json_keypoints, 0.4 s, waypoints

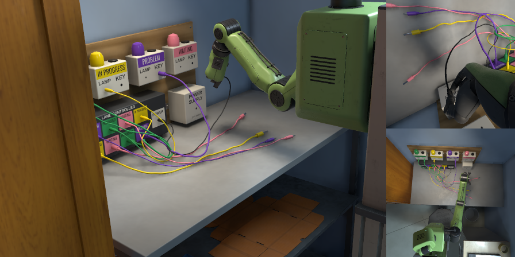R 671 -307 1023, 63 -63 -46, -3 57 -82, 1, tips 18 34 107, 19 57 108, 7 44 65, -10 42 57. Base. Camera -409 918 1455, 66 -66 -36, -72 -69 -6
{"arm": {"points": [595.4, -231.5, 1078.0, 671.0, -313.1, 1031.7, 670.3, -301.0, 1014.1], "thumb": [18.0, 34.3, 106.6], "index": [18.8, 57.0, 107.9], "middle": [6.7, 44.4, 65.4], "ring": [-10.1, 42.1, 57.3]}, "base": [0.0, 0.0, 0.000]}

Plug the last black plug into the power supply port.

{"arm": {"points": [595.4, -231.5, 1034.8, 671.0, -312.7, 987.9, 670.3, -301.4, 971.5], "thumb": [18.3, 38.3, 105.1], "index": [19.5, 53.1, 105.6], "middle": [6.8, 44.4, 65.5], "ring": [-10.1, 42.7, 56.8]}}
